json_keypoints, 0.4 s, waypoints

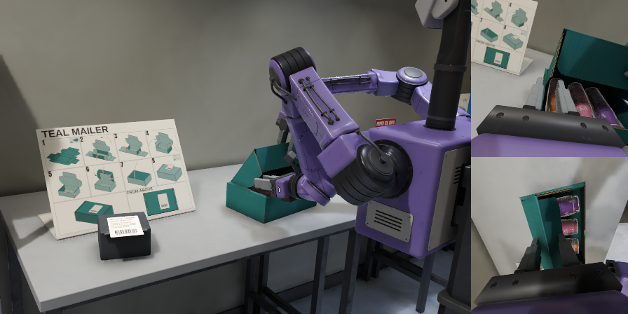R 552 -38 987, 22 1 -97, -97 -5 -22, 37. L 496 108 923, 98 6 -18, 7 -100 5, 26. Base. Camera -429 1008 1347, 73 -63 -26, -64 -77 5
{"right": {"points": [524.7, -39.1, 1104.2, 579.2, -36.7, 993.7, 524.0, -39.5, 980.9]}, "left": {"points": [378.2, 99.9, 944.2, 497.7, 84.6, 923.9, 494.3, 130.4, 921.4]}, "base": [0.0, 0.0, 0.000]}

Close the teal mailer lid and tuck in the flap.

{"right": {"points": [503.7, -40.7, 1086.6, 569.6, -37.8, 982.5, 516.7, -40.0, 964.1]}, "left": {"points": [350.9, 122.2, 943.2, 470.3, 139.5, 923.9, 454.8, 182.8, 921.5]}, "base": [0.0, 0.0, -0.001]}
